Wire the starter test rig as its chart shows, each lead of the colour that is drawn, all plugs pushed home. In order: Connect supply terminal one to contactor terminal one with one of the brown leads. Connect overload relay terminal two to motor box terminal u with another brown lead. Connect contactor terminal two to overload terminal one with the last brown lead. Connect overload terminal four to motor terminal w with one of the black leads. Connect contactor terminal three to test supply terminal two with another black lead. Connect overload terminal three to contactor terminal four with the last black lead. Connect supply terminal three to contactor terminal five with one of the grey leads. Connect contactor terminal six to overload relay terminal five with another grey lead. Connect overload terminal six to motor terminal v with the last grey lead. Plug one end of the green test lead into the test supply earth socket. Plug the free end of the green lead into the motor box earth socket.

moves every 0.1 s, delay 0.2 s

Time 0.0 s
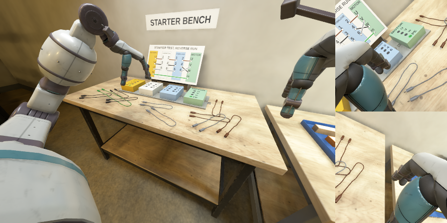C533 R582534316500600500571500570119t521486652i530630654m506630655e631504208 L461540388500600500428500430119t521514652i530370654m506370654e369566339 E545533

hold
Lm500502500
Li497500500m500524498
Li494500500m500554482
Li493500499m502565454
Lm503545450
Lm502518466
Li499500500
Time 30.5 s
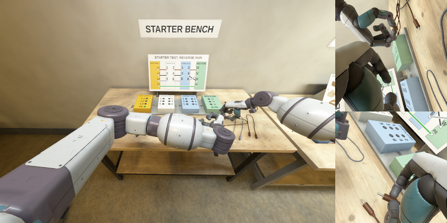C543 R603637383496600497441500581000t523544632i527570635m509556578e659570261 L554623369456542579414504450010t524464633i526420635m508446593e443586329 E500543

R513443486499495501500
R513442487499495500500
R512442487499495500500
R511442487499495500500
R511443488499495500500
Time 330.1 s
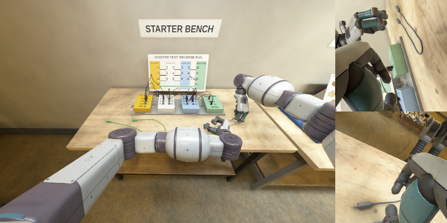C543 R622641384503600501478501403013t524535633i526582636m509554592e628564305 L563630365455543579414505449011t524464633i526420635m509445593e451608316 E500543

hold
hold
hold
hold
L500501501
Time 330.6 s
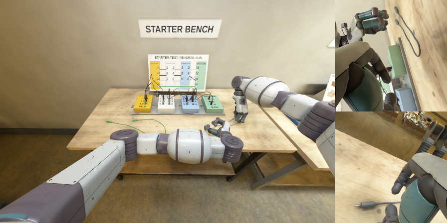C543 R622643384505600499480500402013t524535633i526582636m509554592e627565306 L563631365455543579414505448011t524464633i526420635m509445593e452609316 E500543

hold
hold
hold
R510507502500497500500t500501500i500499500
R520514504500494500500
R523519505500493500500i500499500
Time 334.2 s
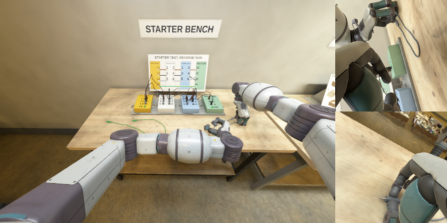C543 R631655386506600499489500401000t524544633i528570635m509554582e621570310 L563631365455543579414505448011t524464633i526420635m509445593e452609316 E500543

Rm500502499
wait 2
R500493500
R499484500500502500500
R496472499500506500500e511485496
R492464497500511500500
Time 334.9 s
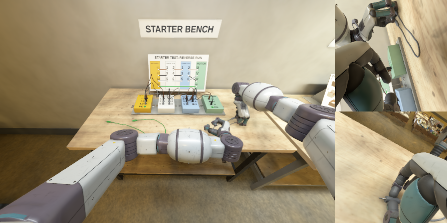C543 R631654386506600499489500401000t524544633i528570635m509556579e621570310 L563631365455543579414505448011t524464633i526420635m509445593e452609316 E500543

R488456496500515500500
R485452496500518501500e516479492
R480452494500519501500e517475491
R476454493499519501500e516472491
R471457492499519501500e515477490
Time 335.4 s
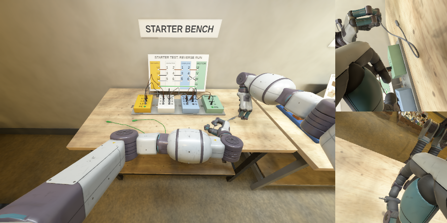C543 R626635385506600499470501405000t524544633i528570635m509556579e629561306 L563631365455543579414505448011t524464633i526420635m509445593e452609316 E500543

R468459491499520501500e515483489
R466459490500520501500e516487486
R466460490499520501500e515489486
R466460490500520502500e514489488
R465460490500519502500e513490487
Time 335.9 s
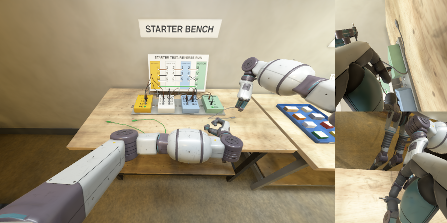C543 R612614381506600497440501420000t524544633i528570635m509556579e637551300 L563631365455543579414505448011t524464633i526420635m509445593e452609316 E500543

R466458490500519502500e513488486
R465461490499520501500e511489488
R465462490499520501500e511489488
R464461490500520501500e510488488
R464461490500519502500e509490488
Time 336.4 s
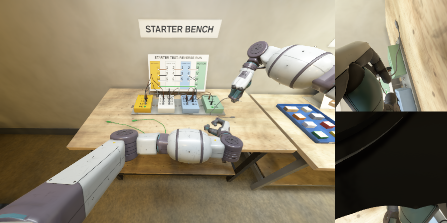C543 R596596377504600496419501441000t524544633i528570635m509556579e643545293 L563632365455543578414505448011t524464633i526420635m509445593e452609316 E500543

R463461490500519502500e507494491
R463463489500520501500e507494491
R464464489500520501500e506491492
R465463490500519501500e505487493
R466465491500517501500e503487495
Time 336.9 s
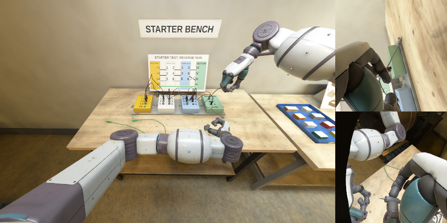C543 R578577372503600495404501471000t524544633i528570635m509556579e647540289 L563632365455543578414505448011t524464633i526420635m509445593e452609316 E500543

R472473492500514501500e502490497
R480478495500511501500t502509496
R485486496500509501500
R487487497500507501500
R488487496501506501500
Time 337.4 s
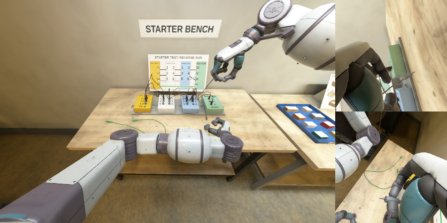C543 R562560367501600494400501500000t524544633i528570635m509556579e648534287 L563631365455543579414505448011t524464633i526420635m509445593e452609316 E500543

R488488496500506501500
R492491498
hold
hold
hold
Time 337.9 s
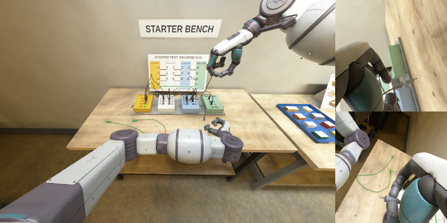C543 R555553365499600494401500512000t525544633i528570635m509556579e648531287 L563631365455543579414505448011t524464633i526420635m509445593e452609316 E500543

hold
R500500499
hold
hold
hold
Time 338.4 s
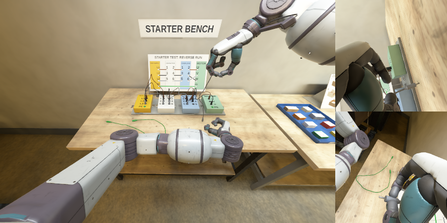C543 R555553365499600494401500512000t525544633i528570635m509556579e648531286 L563631365455543579414505448011t524464633i526420635m509445593e452609316 E500543

hold
hold
hold
hold
hold
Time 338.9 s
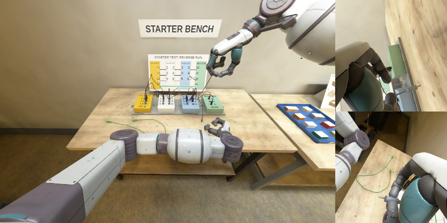C543 R555553365499600494401500512000t525544633i528570635m509556579e648531286 L563631365455543579414505448011t524464633i526420635m509445593e452609316 E500543

hold
hold
hold
hold
hold
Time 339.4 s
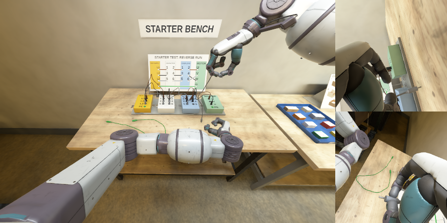C543 R555553365499600494401500512000t525544633i528570635m509556579e648531286 L563631365455543579414505448011t524464633i526420635m509445593e452609316 E500543

R501500500 L500502502
R507500502 L499510510
R515500504 L498520519500500501500e497500500
R519500506500501500500 L497526525e496500500
R519500506 L496526526e496500499
R512500504 L493522525
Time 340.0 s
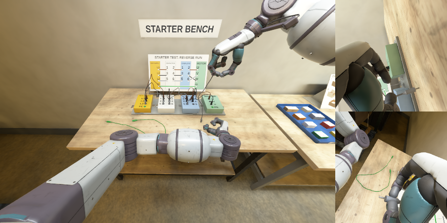C543 R557553366499600494401500512000t525544633i528570635m509556579e649532286 L563634368455543578415505448011t524464633i526420635m509445593e452609316 E500543

L491516521
L493509513
hold
hold
hold
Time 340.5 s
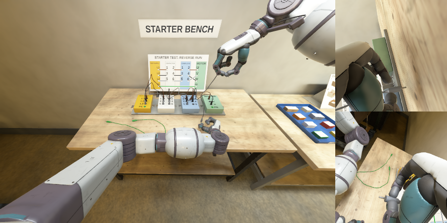C543 R563554367499600494401500513000t525544633i528570635m509556579e650532284 L560645380454542578415504448011t524464633i526420635m509445593e450610315 E500543

hold
hold
hold
R499499500
hold
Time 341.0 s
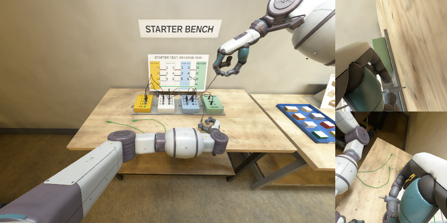C543 R563554368499600494401500513000t525544633i528570635m509556579e650532284 L560645380455542578414504448011t524464633i526420635m509445593e449610315 E500543

hold
hold
L503500502
L505500505
L501501512
L496503517500501500500t500499500i500502500
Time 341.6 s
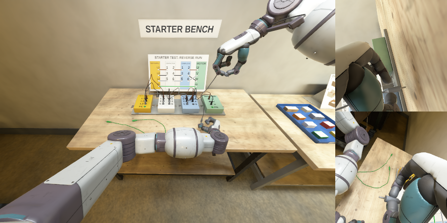C543 R562553368499600494401500513000t525544633i528570635m509556579e650532284 L560645380455542578414504448011t524464633i526420635m509445593e449610315 E500543

L492504519t500496500i501504500e493495504
L493504515t500498499i500502499e494495504
L496502509t500501500i500501500
L498501503t500498500i500501500
Lt500499499i500503499m500500499
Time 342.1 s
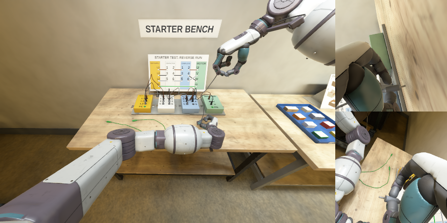C543 R562553367499600494401500513000t525544633i528570635m509556579e650532284 L559646388455542579414504449007t524462633i526423635m509445593e449608317 E500543

Lt500499500i500501500m499500500
Lt500497501i500504501
Lt500496501i500504501m500500501
Lt500496500i501505500
Rt502508497i501490495 Lt500496500i501506500
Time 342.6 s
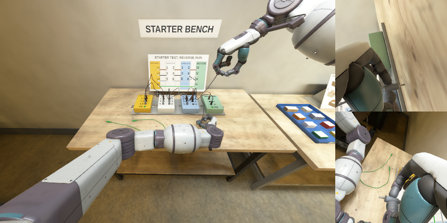C543 R562553367499600494401500513000t525544633i528570635m509556579e650532284 L558646389455542579414504449005t524461633i526425635m508445593e448608317 E500543

Lt500500499i500502499
Lt501496498i501504497m500500497
Lt501492496i501507495m500501496
Lt501491496i501508496m500501496
Lt501491496i502509496m500500496
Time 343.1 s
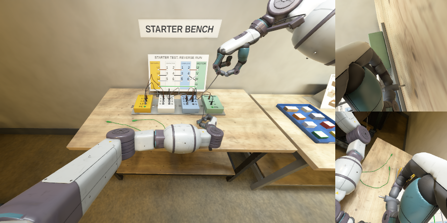C543 R562553367499600494401500513000t526543633i528569635m509556579e650532284 L558646389455542579414504449000t524458633i527429635m509445592e448608317 E500543

Lm500500496
Lm500500496
Lm500500496
hold
Lm500500496
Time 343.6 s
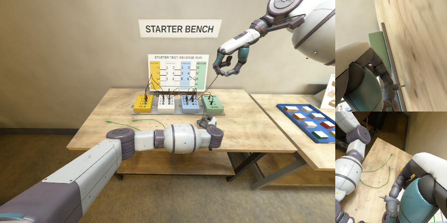C543 R562553367499600494401500513000t526543633i528569635m509556579e650532284 L558646388455542579414504449000t524457632i528430635m509446585e448608317 E500543

hold
Lm500499497
hold
hold
hold
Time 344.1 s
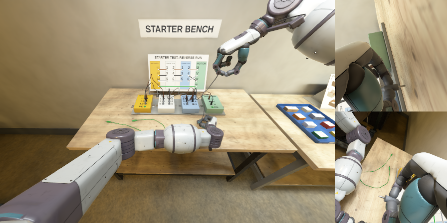C543 R562553367499600494401500513000t526543633i528569635m509556579e650532284 L558646388455542579414504449000t524457632i528430635m509445579e448608317 E500543

hold
L500499500
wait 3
R510507511506500500500t501510496i502490494 L500496500t502490496i501510495m500499499
R521513523512500499500t500511495i502489493 L500491501t502489495i501511494
R530519531516500499500t500512495i502488493e508507489 L499488503t503488495
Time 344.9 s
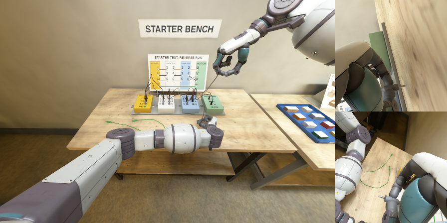C543 R562553367499600494401500513000t526543633i528569635m509556579e650532284 L558646388455542579414504449000t524457632i528430635m509445579e448608317 E500543

R533522534517500499500e509508487 L499488504
R534524536518500500500e510511485 L497486508501499500500
R532524536519500499500i502487493e509513486 L496484513
R529526533519500499500e509514485 L494482517
R524529529518500499500e508515486 L494481518
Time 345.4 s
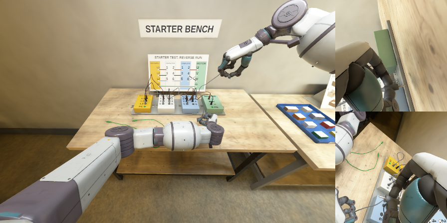C543 R574561381501599516401499513000t526544633i528569635m509556579e653536279 L558641390455542579414504449000t525456632i527430635m509444578e447606318 E500543

R519530525516500499500e507514488 L493481519501500500500
R515530521514501499500 L493481521
R511530517513501500500 L493481522
R509530515513500500500 L492479523501500500500e496484508
R507533514513500499500 L492481522501500500500e496485507
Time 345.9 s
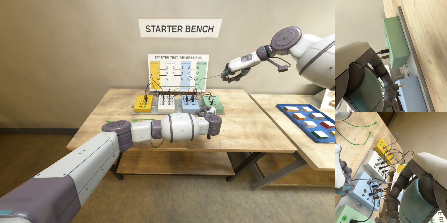C543 R588576398502589545401497512000t526544633i527569636m509556579e657543274 L554631399455541579414505448000t525456632i527430635m509444578e445600322 E500543

R506534514513500499500 L492481523e496486507
R506534514513500500500 L494486522501499499500e498490505
R506534514512500500500 L495490521
R506534514512500500500 L496494521501500500500
R506534514512500500500 L496497520t501488495i502512494
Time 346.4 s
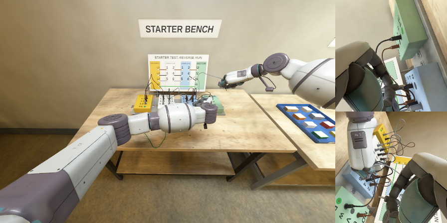C543 R592592407503577563401495511000t526544633i527569636m509556579e658551269 L551622411454540579415506448000t525456632i527430635m509444578e444593325 E500543

R507535514513500499500 L497502518501500500500
R507534515513500499500e498519497 L499504516
R506533514512500499500 L499508515
R505529513511501500500 L499507514
R503520508 L500505508
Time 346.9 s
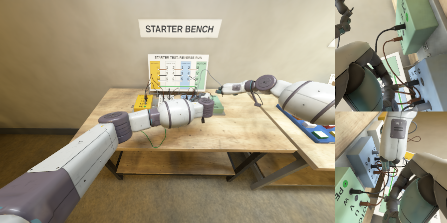C543 R596608415504562578401494510000t526544633i527569636m509556579e658560268 L549621421454539580415507448000t524456633i527430635m509444578e445592326 E500543

L500502503
hold
hold
hold
hold
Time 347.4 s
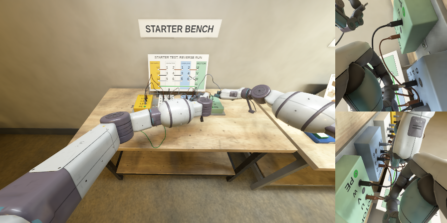C543 R597616419505555584401493510000t526544633i527569636m509556579e656567268 L549623425454539580415507448000t523456633i527430635m509444578e446592326 E500543

hold
hold
L500500500
hold
hold
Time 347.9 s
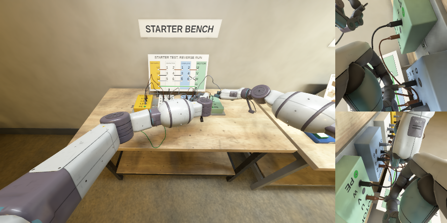C543 R597616418505555584401493510000t526544633i527569636m509556579e656567268 L549623424454539580415507448000t523456633i527430635m509444578e446592326 E500543

hold
L500505501500499498500
L499510501500498495500
L498514501500498494500e500508496
L498512502500498494500
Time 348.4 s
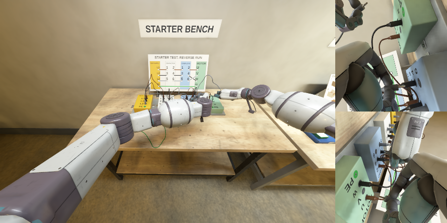C543 R597616419505555584401493510000t526544633i527569636m509556579e656567268 L549624425454540579416509447000t523456633i527430635m509444578e446592326 E500543

L499510502
L500509500
L500509498
L500509498
L500507499
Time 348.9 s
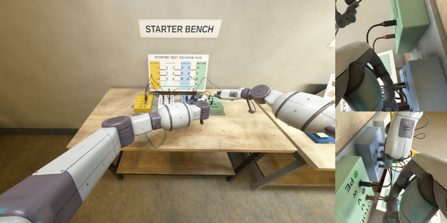C543 R597616419505555584401493510000t526544633i527569636m509556579e656567268 L548630425455543578418514445000t523456633i527430635m509444578e447596324 E500543

hold
hold
hold
L500503500500500499500t504482491i504518489m500501501
L500506500t504477488i505522486
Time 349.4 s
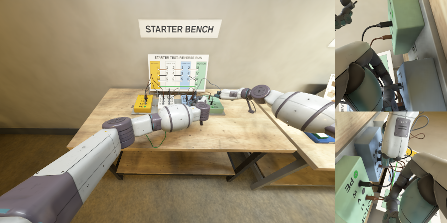C543 R597616419505555584401493510000t526544633i527569636m509556579e656567268 L549632425455543578418514445000t523456633i527430635m509444578e447597323 E500543

L499508499500499499500t505477487i505522485
L500508499t505477487i505522485
L500510499500499499500m500499499
L499512500501500499500
L499514500
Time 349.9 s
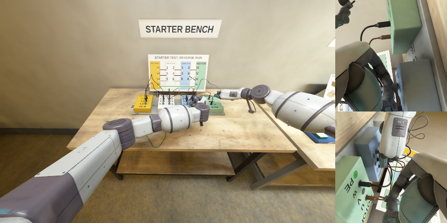C543 R597616419505555584401493510000t526544633i527569636m509556579e656567268 L549634425455543578418516444000t522455632i527431635m509445579e448599323 E500543

L499514500500500500500
hold
hold
R501501502 L499511501
hold
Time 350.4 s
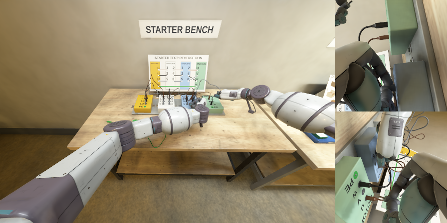C543 R597616419505555584401493510000t526544633i527569636m509556579e656567269 L549636425456543578419518444000t519454632i527431635m509444578e448601322 E500543

hold
L500506501500500501500t508481491i504519489
Rt500512495i503487492 L500503500500500500500t509483492i504518490e499498502
L500501500t507489495i502511494m500501503
L500500500t506500499i500499498m500501507
L500500500t504508501i498490500m500502510
Lt504509502i498489501m500499509
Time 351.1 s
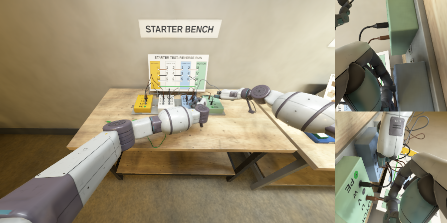C543 R597616418505555584401493510000t525544633i530569636m509556579e656567268 L549635424456544578419518444000t519455632i527431635m509444579e447600322 E500543

L501498500t503509501i499490501m500500503
L501497499t502504500i500497500m500500504
L502495497t501500500
L503493494i500501500
L505486490m500500501
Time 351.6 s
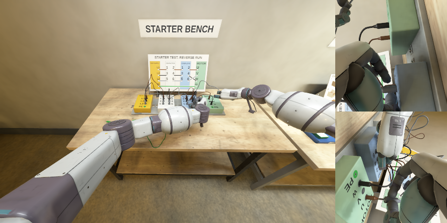C543 R597615418505555584401493510000t524544633i531569636m509556579e656567268 L549635424456544578419518444013t525465633i526419635m509445590e447599322 E500543

R499501501501499500500 L507480486
R493503507503496500500 L504476487497503501500
R487506513506493500500 L499478491494507502500e483484508
R480508520508490501500 L491484500492509502500e474480510
R479509524509489501500 L485491507491511502500
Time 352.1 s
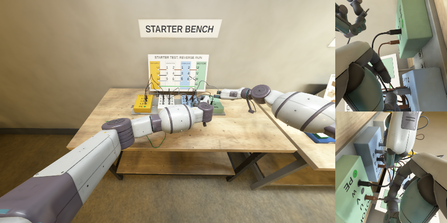C543 R596616420503553585401493507000t524544633i531569636m509556579e655569269 L551627419457544579418517446011t525464633i526419635m509446593e446598323 E500543

R479512524509490501500 L485496509492510502500
R483512522508492500500t503512495 L488495508494509501500
R489515517505495500500t501513494i499487493e479520517 L494497503496505500500
R495516513503497500500e484513512
R499512507
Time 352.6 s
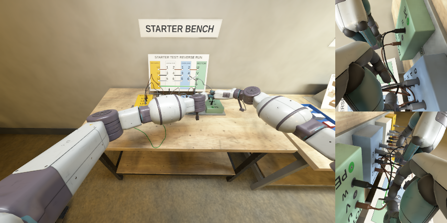C543 R586620430487541590401493489000t524544633i531569636m509556579e644586278 L547621420469553579409508459011t525464633i526419635m509446593e434589326 E500543

Lt499500500
hold
L499500500
hold
hold
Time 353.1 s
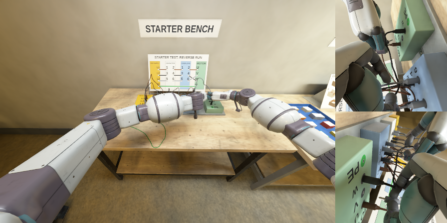C543 R585624434484538591401493486000t524544633i527569636m509556579e639589281 L546621420470554579409507460011t524464633i526419635m509446593e432588327 E500543

R500501500
R501501500
hold
hold
hold
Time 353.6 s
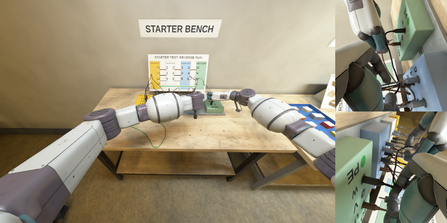C543 R585624434484538591401493486000t524544633i527569636m509556579e639589281 L546621421470554578409507460011t524464633i526419635m509446593e432588327 E500543

R500501500
hold
hold
R501504500499502503500
R502509500499503506500
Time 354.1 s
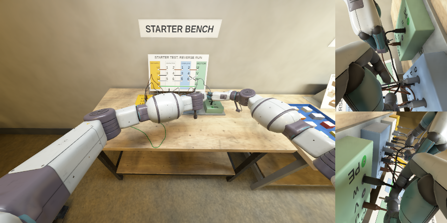C543 R585624434484539591401493486000t524544633i527569636m509556579e639589281 L546621421470554578409507460011t524464633i526419635m509446593e432588327 E500543

R503513500498504507500e492520495
R503512500498503507500e491521494
R502511500499502505500e492517495
R502510500e493513497
R500508500e493511498 L500500500
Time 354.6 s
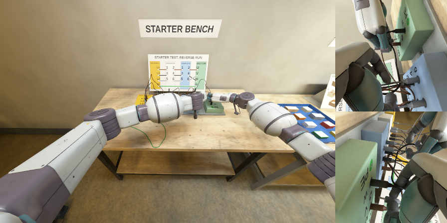C543 R586628434485540591402484491000t524544633i527569636m509556579e637596280 L546621421470554578409507460011t524464633i526419635m509446593e432588327 E500543

R500508499e494510498
R500506498
R501504496
R502502494
R502503493
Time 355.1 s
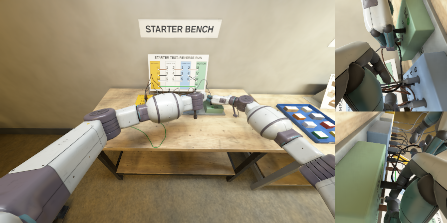C543 R586632434485539591402482491000t524544633i527569636m509556579e634601279 L546622421470554578409507460011t524464633i526419635m509446593e433588327 E500543

R502503495500500500500
Rt503514493
hold
hold
hold
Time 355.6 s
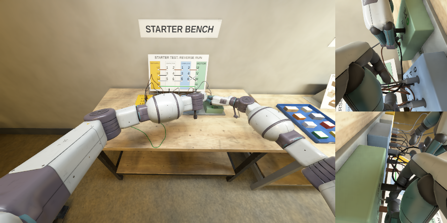C543 R586632432485540591402482492000t523544634i527569636m509557579e635601277 L546622421470554578409507460011t524464633i526419635m509446593e433588327 E500543

hold
R501503498
R501504498
hold
hold
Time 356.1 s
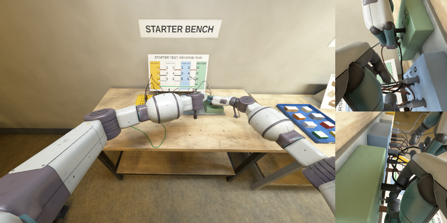C543 R587632432485540591402482492000t523544634i527569636m509557579e635601277 L546622421470554578409507460011t524464633i526419635m509446593e433588327 E500543

R501504499
Rt503516491i503485491m500499500
R500506498t505523487i505478486
R500508498500500501500t505525485i505477484
R501510498i504477484
